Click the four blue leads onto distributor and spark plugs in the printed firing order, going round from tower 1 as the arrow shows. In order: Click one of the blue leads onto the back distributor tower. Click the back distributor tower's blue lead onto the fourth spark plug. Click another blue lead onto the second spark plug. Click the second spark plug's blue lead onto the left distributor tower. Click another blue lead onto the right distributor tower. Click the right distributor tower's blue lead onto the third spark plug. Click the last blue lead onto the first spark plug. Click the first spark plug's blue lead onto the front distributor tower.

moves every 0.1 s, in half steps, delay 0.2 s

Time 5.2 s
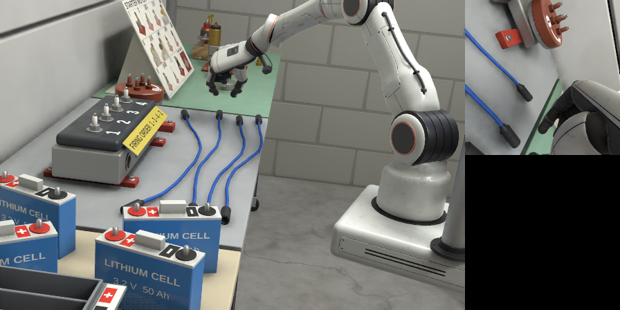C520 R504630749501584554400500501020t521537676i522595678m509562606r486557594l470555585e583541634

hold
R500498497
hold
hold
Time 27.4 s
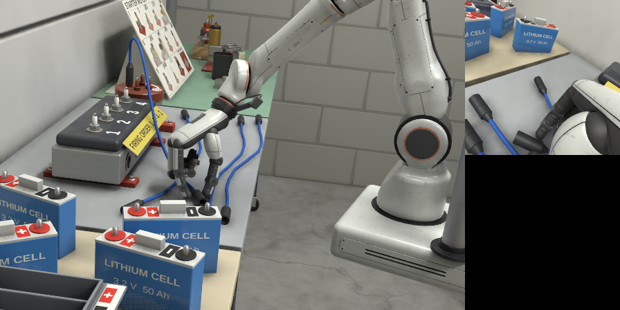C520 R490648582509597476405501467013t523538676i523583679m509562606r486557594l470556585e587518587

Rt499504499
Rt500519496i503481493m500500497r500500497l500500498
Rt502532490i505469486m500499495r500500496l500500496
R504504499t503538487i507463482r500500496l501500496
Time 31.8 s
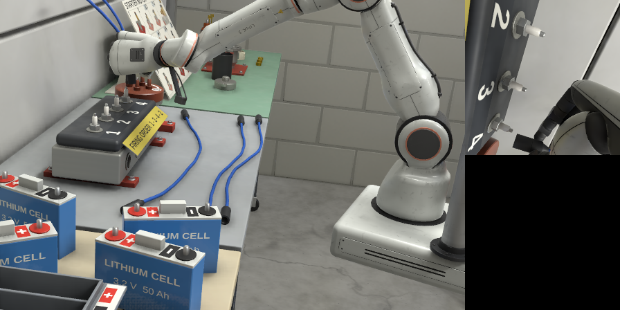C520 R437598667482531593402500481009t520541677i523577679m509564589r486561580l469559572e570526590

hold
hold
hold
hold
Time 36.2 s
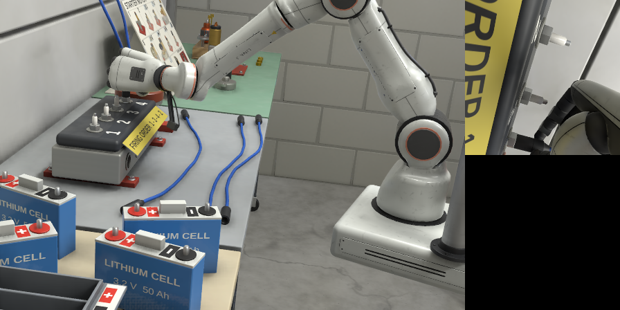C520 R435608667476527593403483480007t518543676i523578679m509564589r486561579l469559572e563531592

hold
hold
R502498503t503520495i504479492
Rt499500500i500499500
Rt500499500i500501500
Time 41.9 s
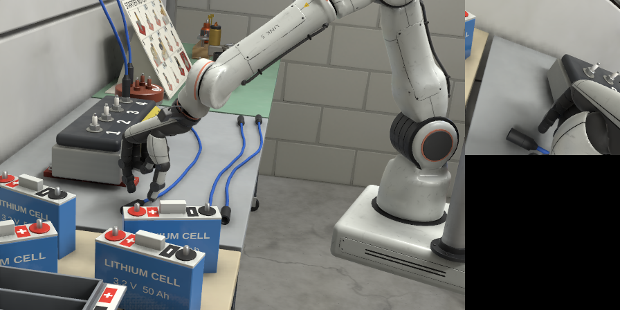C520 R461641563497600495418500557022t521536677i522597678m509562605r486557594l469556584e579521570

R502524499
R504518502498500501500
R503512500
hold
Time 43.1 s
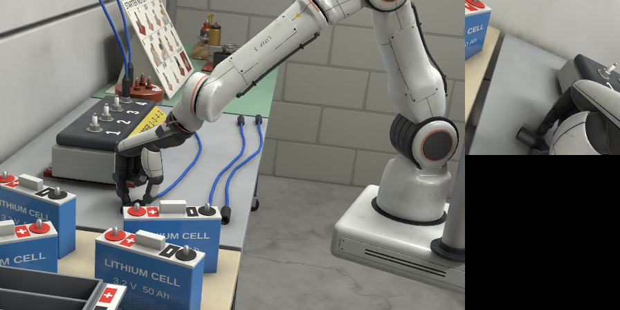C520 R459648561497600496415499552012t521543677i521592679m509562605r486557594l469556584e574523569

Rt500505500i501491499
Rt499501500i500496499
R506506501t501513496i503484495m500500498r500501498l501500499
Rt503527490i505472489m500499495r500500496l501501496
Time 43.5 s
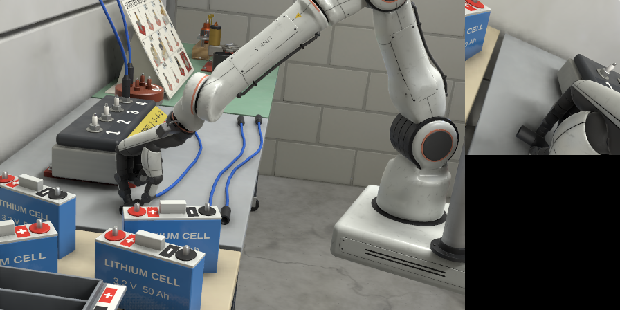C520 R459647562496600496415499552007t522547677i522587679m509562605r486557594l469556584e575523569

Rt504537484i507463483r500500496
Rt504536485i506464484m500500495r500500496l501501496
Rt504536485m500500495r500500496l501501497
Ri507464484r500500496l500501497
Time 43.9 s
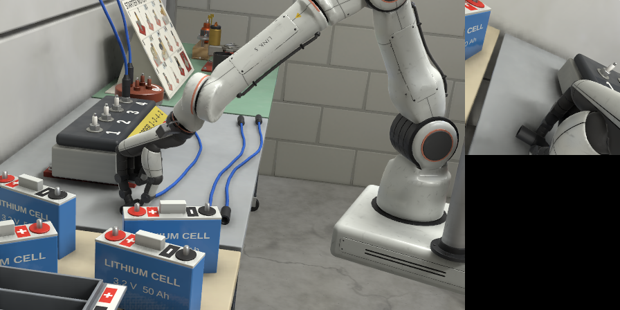C520 R459648561497600496415499552003t522549676i522585678m509561601r486557590l470557581e575523569

R501494502500500500500m500500496r500501496l500501497
R503478500500500497500m500500496r500501496l500501497
R502454503
R497424505509498495500m500500496r499501496l500501497
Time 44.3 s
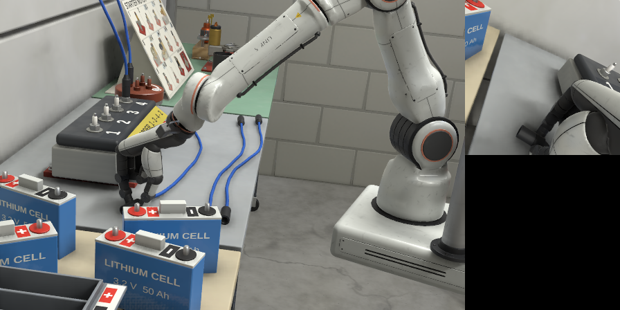C520 R459647562497600496415499552004t522549676i522585678m509562596r486557585l470558577e575523569

R489406509518494491500
R482410512527490489500m500501497r499501497l500501498
R478424517531488488500m500501497r500502498
R476436522534488488500
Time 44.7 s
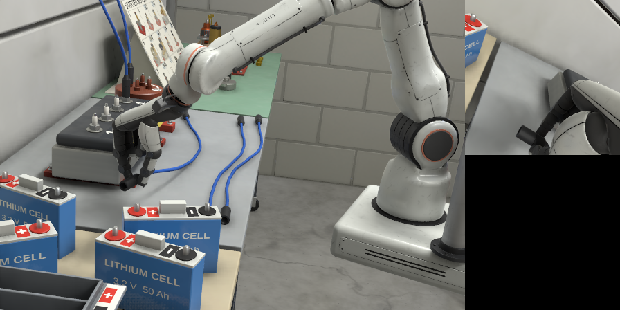C520 R458631563501600505413499550004t522549676i522585678m509562592r486558581l469559573e579521569

R479442525535488490500
R480450526535490490500
R478456527534490491500
R478462527534490491500
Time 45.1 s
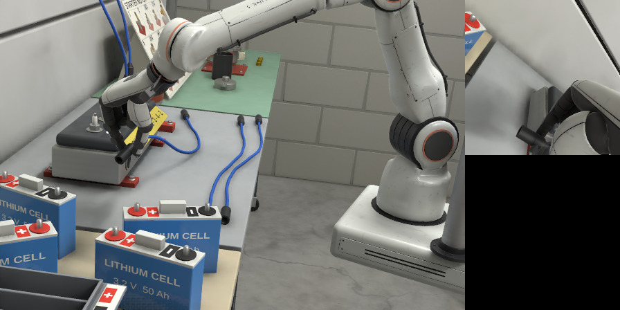C520 R453617569508595530409495541004t522549676i522585678m509563589r486560580l469560573e576523567

R480462529537490491500
R481466531537490491500
R479470532534490491500
R478472533534490491500
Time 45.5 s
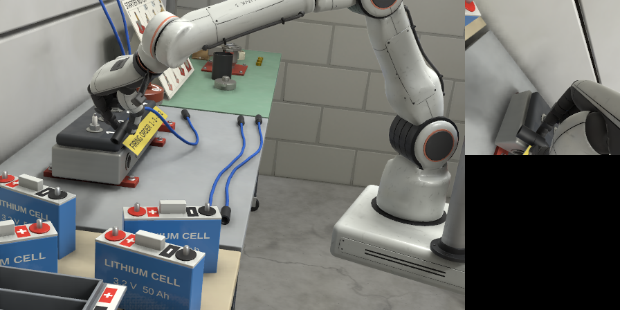C520 R449609576511585551406492534004t522549676i522585678m509563589r486560580l469560573e570526565

R479476532537490491500
R479478532537488491500
R478478533535490490500
R477480539535492490500
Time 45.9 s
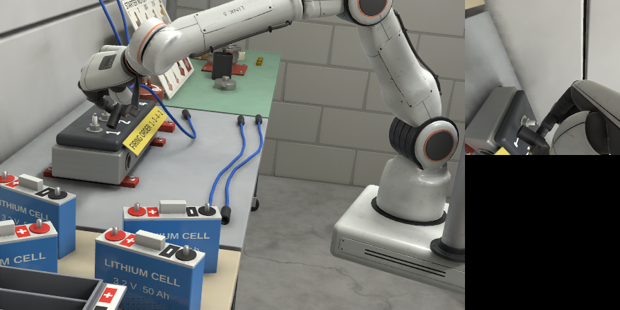C520 R443602585512566574403492524004t522549676i522585678m509563589r486560580l469560573e565530562

R477482542537490491500
R478486546537490491500
R479490550535492490500
R479496557535494490500
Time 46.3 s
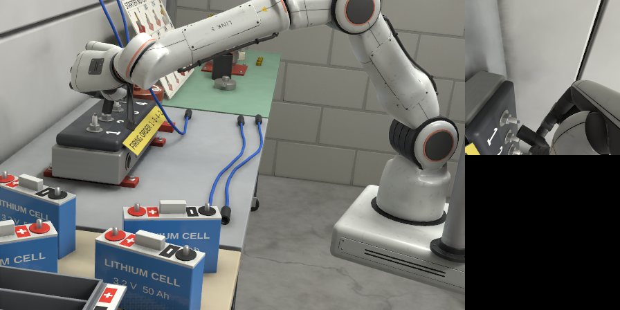C520 R438598592512547588402494516004t522549676i522585678m509563589r486560580l469560573e559534561

R481500569535494490500
R485510581532492492500
R490520590528492493500
R500526580519494495500
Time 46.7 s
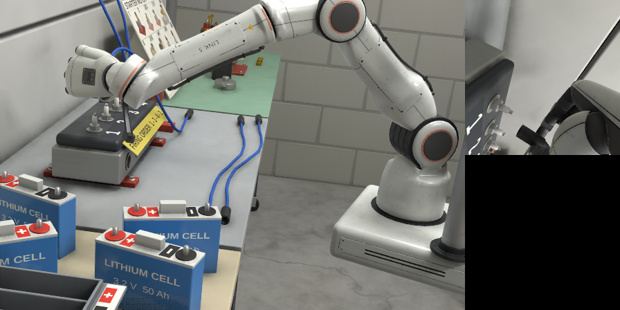C520 R432595607510519598401499510004t522549676i522585678m509563589r486560580l469560573e553539563

R503522559
R507512531503498500500
hold
hold
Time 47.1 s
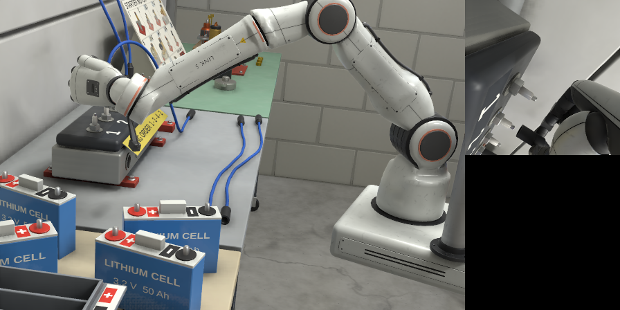C520 R431600622507507599400501507004t522549676i522585678m509563589r486560580l469560573e550541568

hold
hold
hold
hold
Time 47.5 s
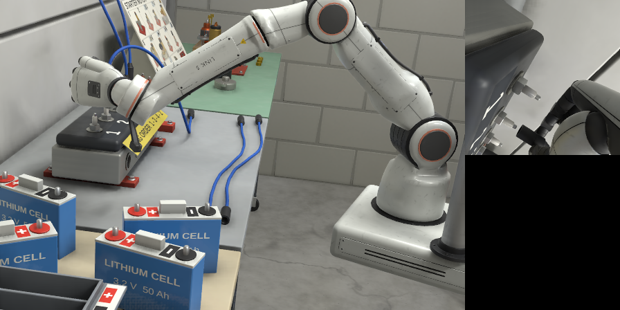C520 R431600622507507600400501507004t522549676i522585678m509563589r486560580l469560573e550541569

hold
R500500503504500502500
R498502504508500504500
R501506504507500502500
R502506503
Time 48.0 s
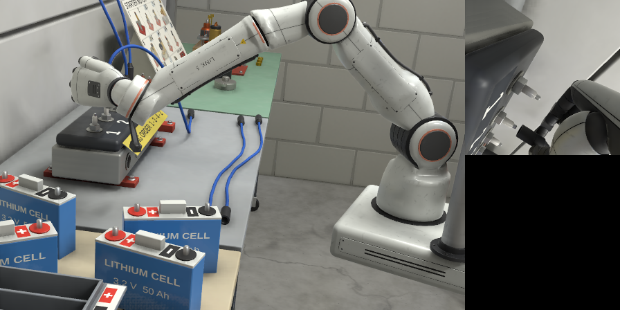C520 R431600622507506600400500507004t522549676i522585678m509563589r486560580l469560573e550541569

R504508502
R503514500
R503518500
R503520500
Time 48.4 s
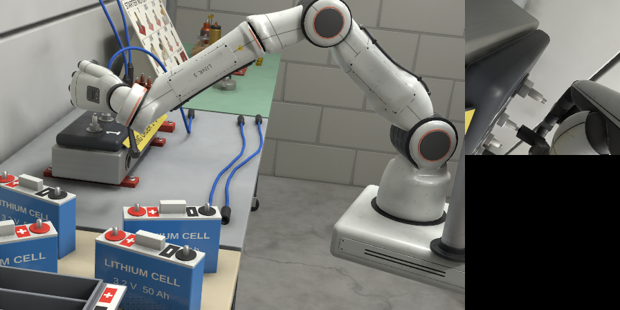C520 R430602623507503600400499507004t522549676i522585678m509563589r486560580l469560573e548543569

hold
R504502502
hold
hold
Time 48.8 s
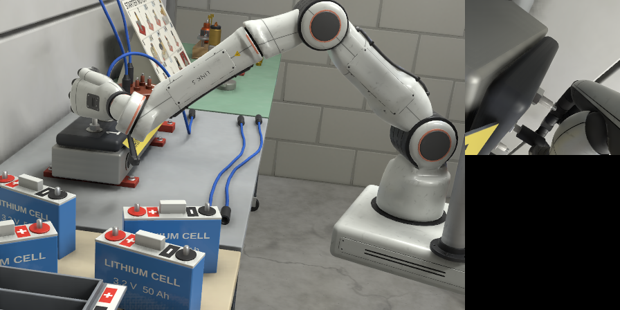C520 R430606623507503600400499507004t522549676i522585678m509563589r486560580l469560573e547544568

R503502500
R503514500500500503500
R506524501
R507532502499500506500
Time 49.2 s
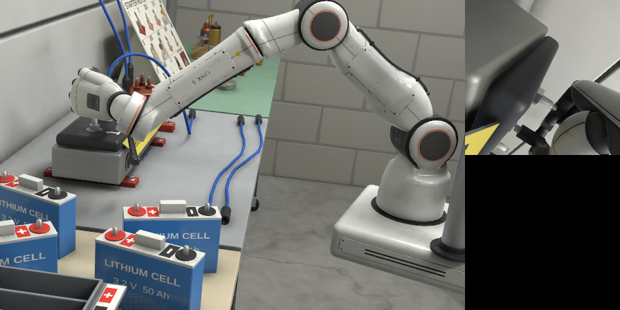C520 R430606623507503600400499507004t522549676i522585678m509563589r486560580l469560573e547544568

R508530501499500508500
R510534503499500508500
R510534503499502506500
R510534503
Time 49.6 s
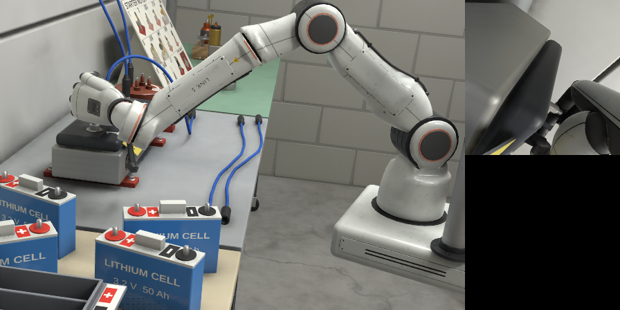C520 R431608622506503600400493506003t519550676i522586678m509563589r486560580l469560573e546546568

R510532503
R510534503496500498500
R507536502
hold
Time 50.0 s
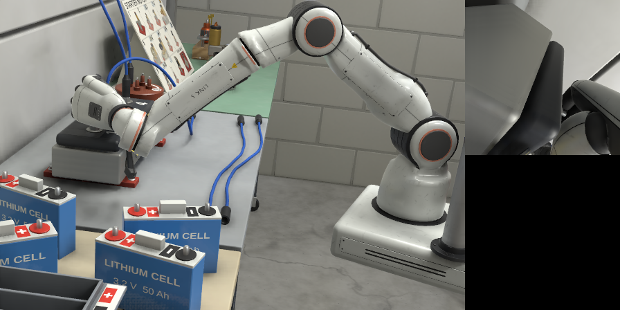C520 R431610623506502600401489506003t517551675i522587679m509563589r486560580l469560573e544548568

hold
R507530502495502494500
R504520502494502489500
R502510503494500487500
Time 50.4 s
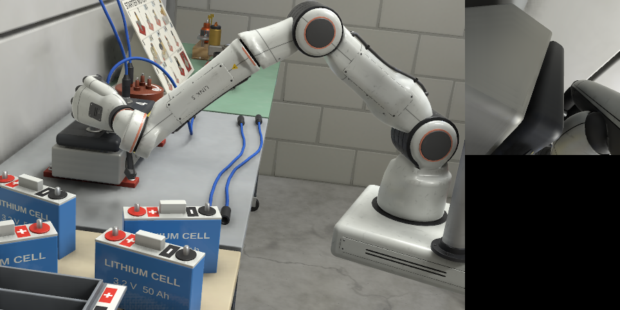C520 R431610623506502600401487506003t517551675i522588679m509563589r486560580l469560573e544548568

R502504503496500488500
R501502502498500491500
R501502502
R501502502t505534486i507462483m500501500r499502499
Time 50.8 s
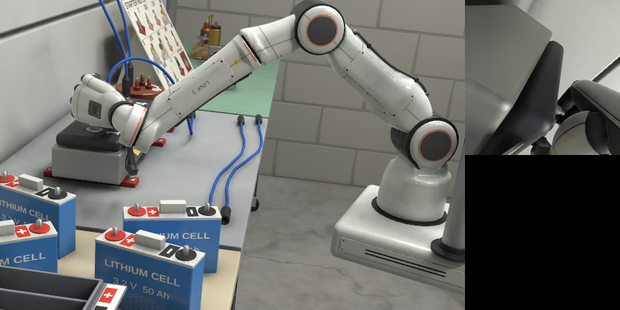C520 R431609623506503600400493506003t519551675i522587679m509563589r486560580l469560573e545547568

hold
R502502503
hold
hold
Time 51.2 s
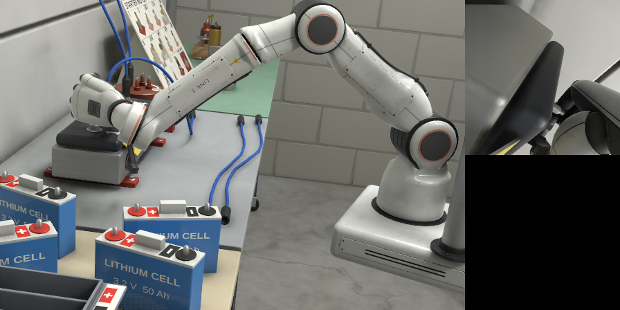C520 R431609623506503600400495507004t521550676i523586679m509564589r485561579l469560573e546546568

R501498502
hold
R502498503
hold
hold
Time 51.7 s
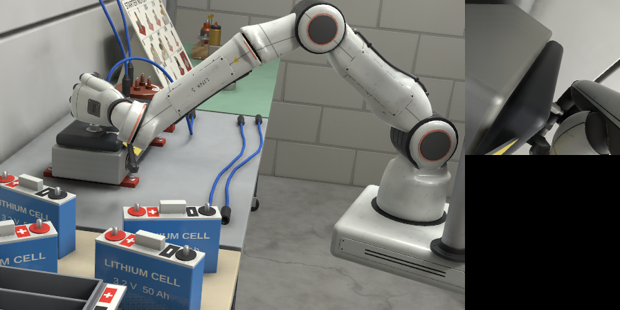C520 R431609623506503600400495507004t521550676i523586679m509564589r485561579l469560573e546546568

Rt501518494i502480493
Rt499500500i500499500l500500501
R501498502t500499500i500501500l500500501
Rt500499500i500502500l501500500
Rt500499500i500502500l501500500
Rt500498500i500502500
Rt500491500i499507500m500499506r501497504l501497503
Rt501488500i499507499r500498504l500499505
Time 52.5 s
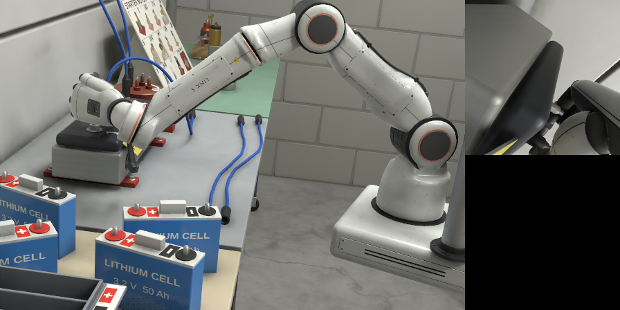C520 R430609623506503600400495507008t521547676i523589679m509564589r485561579l469560573e546546568

Rt501491500m500498511r500497509l501497507
Rt500497500m500500506r500500506l500499505
Ri499500500m499501506r500499504l500500504
Rm499500503r500500503l501500502
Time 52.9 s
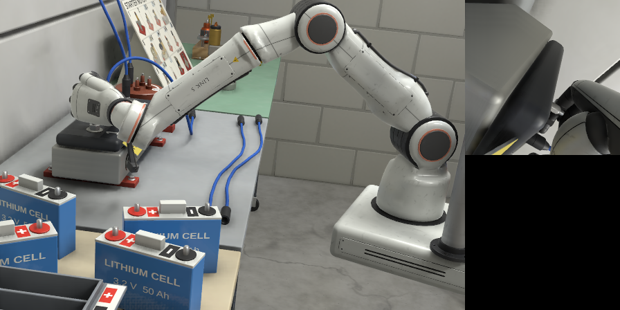C520 R430609623506503600400496507022t521536676i522596678m509562598r486558586l469557579e546546568

Rm500500503r500500503l501500502
Rm500500503r500500503
R503496488m500500503r500500503l500499502
R500492464m500500503
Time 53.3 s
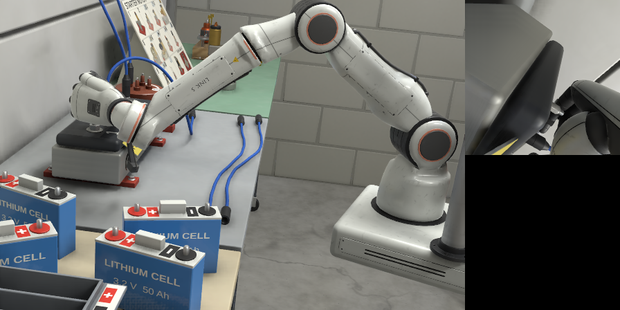C520 R430609623506503600400496506022t521537676i521597678m509562602r486558590l469557582e546546568

R504478441498500501500r500499502l501499501
R512456429497500500500l501499501
R524432437496496501500
R537414460494494502500
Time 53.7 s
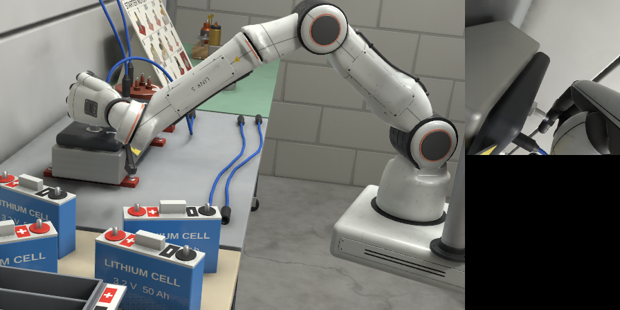C520 R431606614506504600400495506022t521537676i521597678m509562605r486557593l469556584e546546565

R548406490491494502500
R554404516490496503500
R555410540489496506500
R555422559489496506500
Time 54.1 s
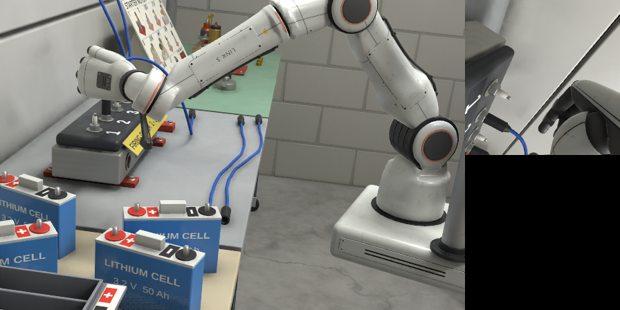C520 R438588606501508600400495501022t521537676i521597678m509562605r486557594l470555585e559534564

R553434573489496506500
R549444584491498507500
R544454590491500507500
R542464594491500507500
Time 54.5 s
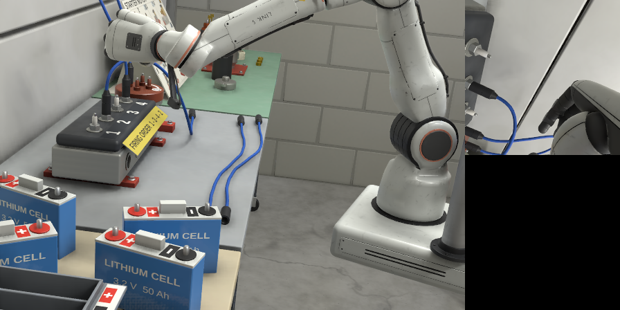C520 R449573619497516599401490498022t521537676i521597678m509562605r486557594l470555585e577522571

R539474600491498507500
R534484601491498507500
R531494603489500506500
R530504604490500503500
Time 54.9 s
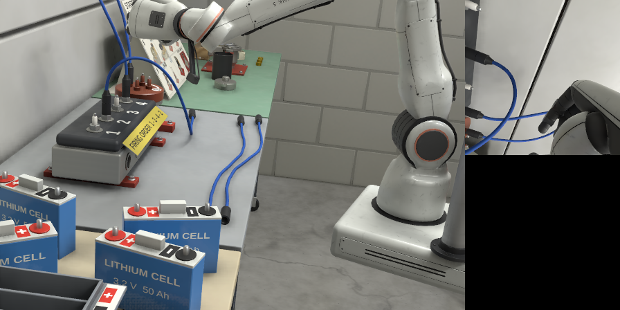C520 R457567640494522597401485498022t521537676i521597678m509562605r486557594l470555585e590517577

R528514603488498502500
R527522601487498503500
R524528601486498501500
R522534598484498500500
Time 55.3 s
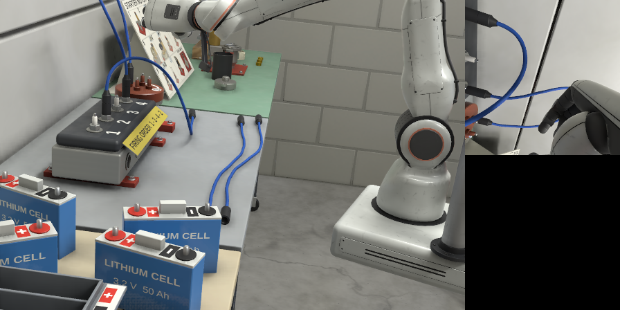C520 R462569662493531595402483499022t521537676i521597678m509562605r486557594l470555585e595515581

R519538595484498500500
R521542593484498500500
R518546593483496498500
R518548593482496499500
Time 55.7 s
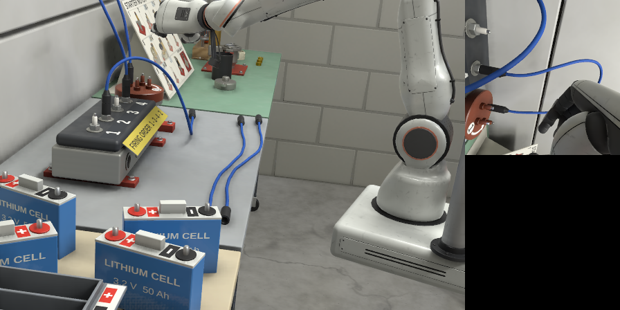C520 R466578683493542591401483500022t521537676i521597678m509562605r486557594l470555585e594516586

R517548592480496498500
R517550592479494496500
R514544581480494498500
R509534562486496498500
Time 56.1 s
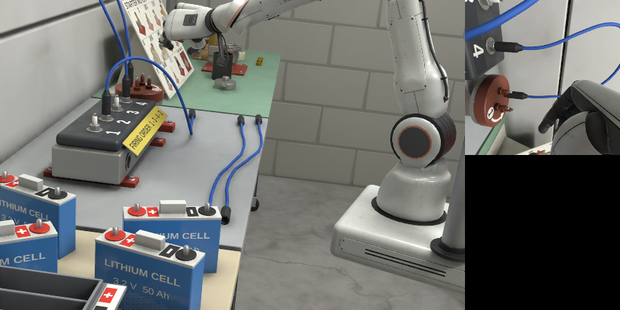C520 R470589703492554584401486499021t521537676i521597678m509562605r486557594l470555585e589519595

R505522547489496499500
R504520543489496499500
R507526551486496496500
R510540567482494494500
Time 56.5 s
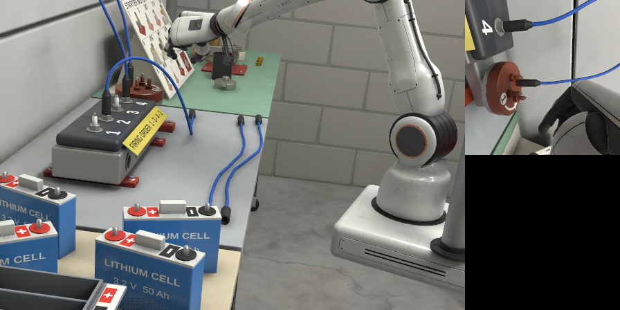C520 R472598716490563577401487497021t521537676i521597678m509562605r486557594l470555585e584523604

R515554580478492492500
R518562580480492491500
R522568572481494492500
R521576562484494492500
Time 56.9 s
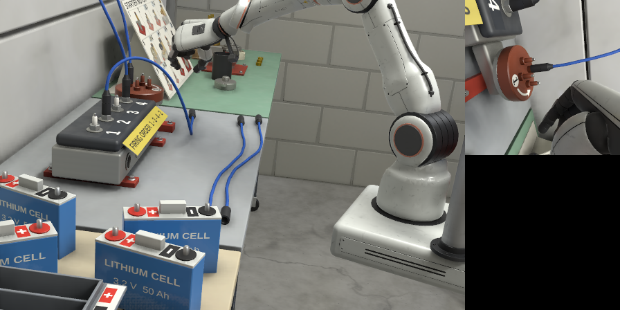C520 R474609730491574566400493494021t521537676i521597678m509562605r486557594l470555585e579530616

R518584552487496493500
R512590541489498493500
R507588528493498495500
R504568515
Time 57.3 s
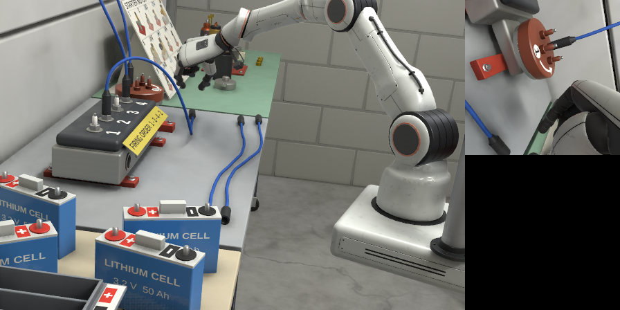C520 R478627743494583556400499492021t521537676i521597678m509562605r486557594l470555585e574544631

R504546505500500500500
R502520499
hold
hold
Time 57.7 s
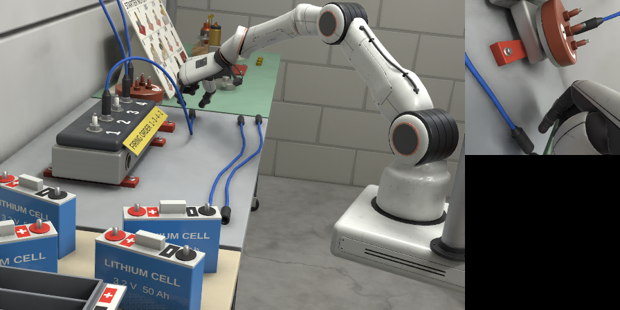C520 R479641746495584554400500491021t521537676i521597678m509562605r486557594l470555585e572553638

hold
hold
hold
R499498496
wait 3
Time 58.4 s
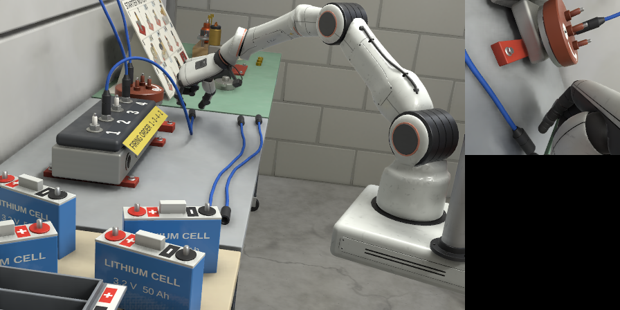C520 R479641746495584554400500491021t521537676i521597678m509562605r486557594l470555585e571553638

R502500493
R505506483503500500500
R504510476503502500500
R504512473503502500500
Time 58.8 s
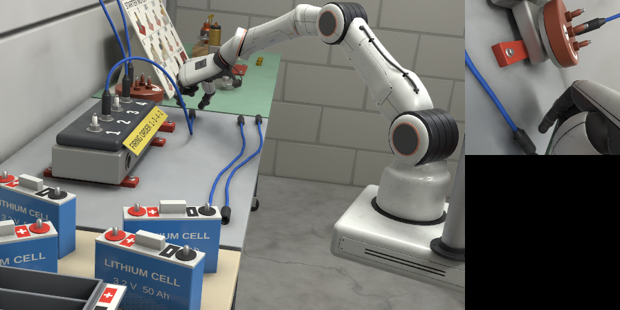C520 R479642745495584554400500491021t521537676i521597678m509562605r486557594l470555585e571552638

R505514478503502500500
R504520486
R501520494
R500518497
